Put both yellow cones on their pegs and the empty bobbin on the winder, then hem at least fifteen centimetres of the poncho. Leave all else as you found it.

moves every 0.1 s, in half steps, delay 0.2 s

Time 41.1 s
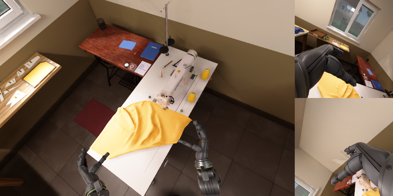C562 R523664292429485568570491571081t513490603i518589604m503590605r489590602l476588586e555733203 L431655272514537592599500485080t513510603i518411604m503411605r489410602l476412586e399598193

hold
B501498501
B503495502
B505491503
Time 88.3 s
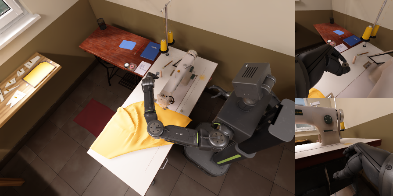C562 R598804411415553505483464592064t513501605i517578605m503577606r489578602l477579590e677755335 L491739420554575537566489425007t513475604i513448605m506462554r491464548l481465544e487710311

L629454527505478507500
L633470527507476506500
L631484527509476504500e528470561
L623496525509476504500t500494499i501508498
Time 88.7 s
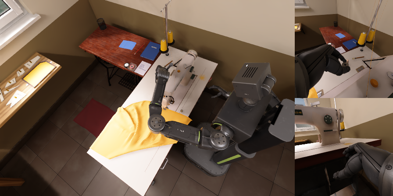C562 R598804411415553505483464592064t513501605i517578605m503577606r489578602l477579590e677755335 L510729424546577544575493434007t513474604i513447606m506462554r491464548l481465544e490702318

L610506521510478502500t500496499i501505499m500500501r500501501
L594512517508480502500m500501502l501501501
L573514513508484502500m500501503r500501502l501501502
L551516509506488501500
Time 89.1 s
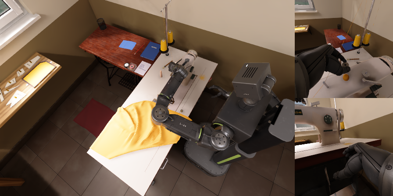C562 R598804411415553505483464592064t513501605i517578605m503577606r489578602l477579590e677755335 L528729429538576552582498443007t513475605i513448606m506462554r491464548l481465544e494700326

L532514504
hold
hold
hold
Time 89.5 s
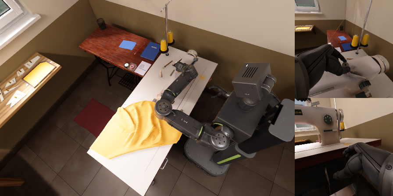C562 R598804411415553505483464592064t513501605i517578605m503577606r489578602l477579590e677755335 L537731431534574558586500449007t513475604i513447606m506463556r491465550l482466545e498701333

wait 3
L499500496
hold
L499500496
hold
